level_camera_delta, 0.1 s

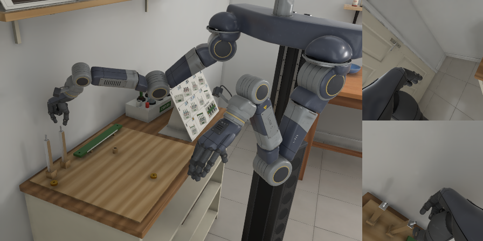R -445 612 1173, 1 100 0, -92 0 39, 17, tips 15 24 124, 15 69 126, 6 44 75, -10 40 66, -21 39 60. L 102 510 757, 0 100 0, 81 0 59, 96, tips 15 12 123, 21 -106 124, 4 -106 125, -13 -107 122, -28 -104 102. Base. Camera 835, 2 45 89, 100 -5 0

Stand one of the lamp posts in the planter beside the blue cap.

R500509499500500500500t500500500i500500500m500500500r500500500l500500500 L500500500500500500500 B500500500
